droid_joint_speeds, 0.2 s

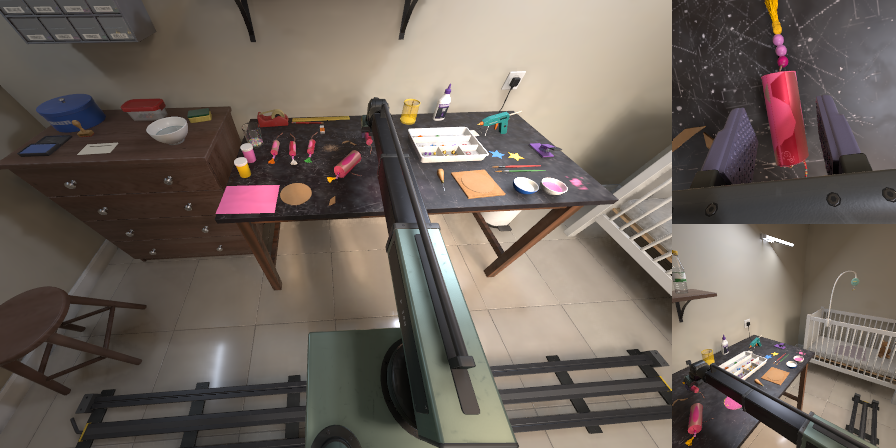R joints 3 232 236 1 -58 -2, 1014 -39 46, 53 0 -85, -1 -100 0, 50. Torso joints 481. Base. Camera 30 166 605, 62 -3 -78, -5 -100 0

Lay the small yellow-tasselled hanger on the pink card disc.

[0.00, 0.000, 0.000, 0.00, 0.00, 0.00, 0.47, -0.079, 0.000, 0.000, 0.00]
